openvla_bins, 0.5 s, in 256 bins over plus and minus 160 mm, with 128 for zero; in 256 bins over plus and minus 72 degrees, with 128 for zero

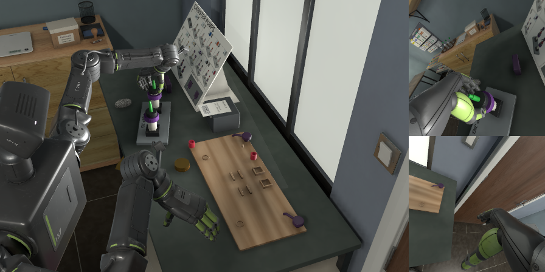R -34 217 1132, 0 76 65, 99 10 -11, 96, tips 15 -12 123, 21 106 124, 4 106 125, -13 107 122, -28 104 102. L -196 -189 1838, -1 75 66, 76 43 -48, 36, tips 15 -22 124, 21 -73 126, 4 -73 125, -12 -67 121, -28 -69 109. Base. Camera 1183, 0 -76 -65

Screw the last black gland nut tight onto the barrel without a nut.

127 128 128 128 128 128 255 128 128 128 128 128 128 128 128 128 128 128 128 128 128 128 127 128 128 127 204 194 54 128 123 127 127 132 127 129 130 128 128 128 128 128 128 128 128 128 128
